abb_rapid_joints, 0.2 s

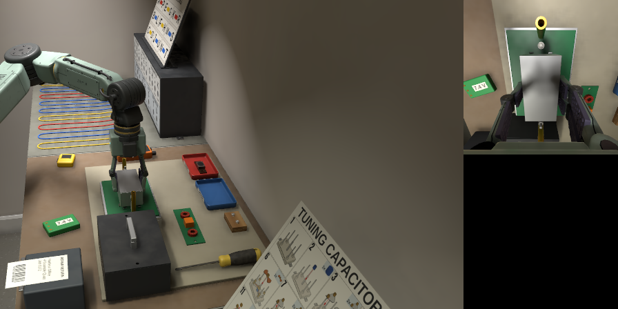R joints -70 104 80 125 -107 -90 34, 608 34 91, 0 0 -100, 100 0 0, 55. Torso joints 618. Base. Camera 473 -1078 750, 31 84 -45, 95 -31 7
MoveAbsJ [-69.8,103.9,80.4,124.7,-106.8,-89.7,34.1], vmax, fine, tool0;
g_MoveTo 54.9;
Set_torso [617.9];
Set_base [0.0,0.0,0.0];

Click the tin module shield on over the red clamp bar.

MoveAbsJ [-69.6,103.6,80.9,124.7,-106.2,-89.4,34.1], vmax, fine, tool0;
g_MoveTo 45.9;
Set_base [0.1,0.0,0.0];
